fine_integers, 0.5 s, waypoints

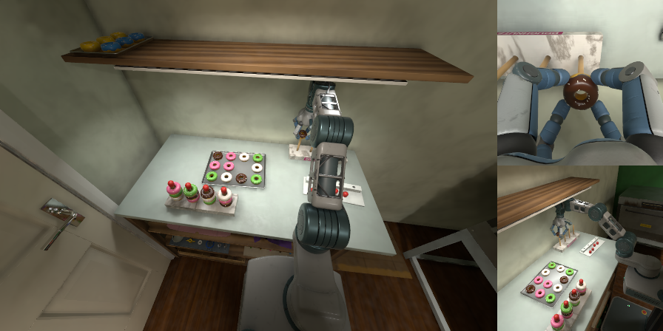R 765 -15 158, 15 0 -99, 71 70 11, 51, tips 0 -33 157, 33 0 157, 0 37 157, -34 0 157. Base. Camera 18 174 707, 66 9 -75, 14 -99 0
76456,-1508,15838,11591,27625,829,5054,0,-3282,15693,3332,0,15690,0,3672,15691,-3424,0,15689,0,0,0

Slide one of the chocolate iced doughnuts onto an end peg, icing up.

76434,-1458,8595,11613,27700,756,3597,0,-2822,15497,2586,0,15433,0,2989,15481,-2846,0,15489,0,0,-1
